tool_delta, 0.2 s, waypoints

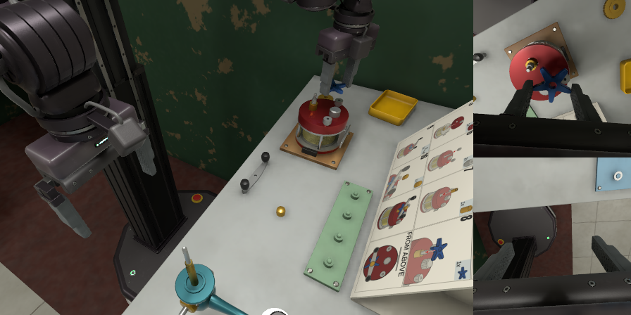R -172 311 251, 0 100 0, -51 0 -86, 110. L 205 334 560, -1 100 0, 87 0 48, 53. Base. Camera 489, -2 70 72, 100 3 0

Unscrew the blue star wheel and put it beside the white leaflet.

R501500500 L477542515499499540490
